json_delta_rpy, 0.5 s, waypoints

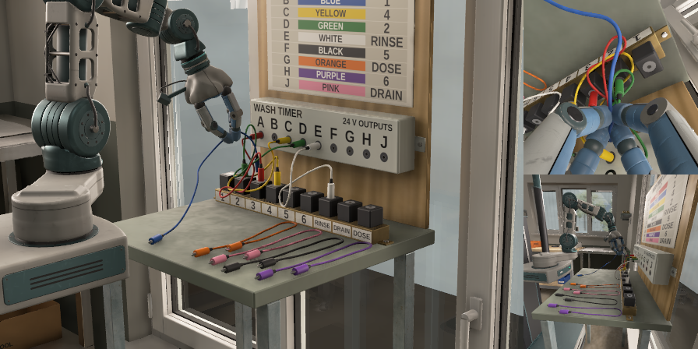R 559 108 170, 34 -22 -91, 93 24 29, 0, tips 0 -8 159, 12 0 158, 0 8 159, -10 0 159. Base. Camera -643 -1367 523, 64 73 -23, 75 -66 -2

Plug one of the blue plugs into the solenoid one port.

{"arm": {"position": {"x": 3.7, "y": -3.0, "z": 57.3}, "rotation": {"roll": 4.1, "pitch": 6.3, "yaw": 0.3}, "thumb": {"thumb_x": 0.0, "thumb_y": 23.6, "thumb_z": -15.5}, "index": {"index_x": -31.4, "index_y": 0.0, "index_z": -21.2}, "middle": {"middle_x": 0.0, "middle_y": -32.6, "middle_z": -23.0}, "ring": {"ring_x": 33.2, "ring_y": 0.0, "ring_z": -23.8}}, "base": {"forward": 0.2, "left": 0.0, "turn_left": 0.0}}
